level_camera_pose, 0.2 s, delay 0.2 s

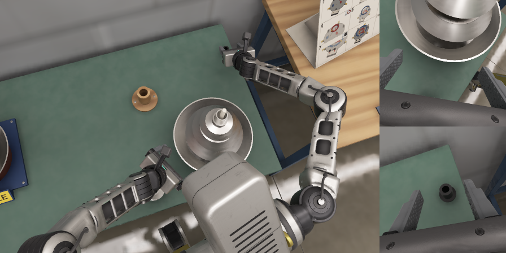R 217 1126 674, -17 65 74, 97 1 22, 60. L 14 999 200, 45 76 46, 71 1 -71, 110. Base. Camera 1937, 5 95 30, 100 -5 0
R554781418483565574597501522060 L504750300545576546571501429110 B500500500

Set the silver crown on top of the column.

L489768289546580538563501422110
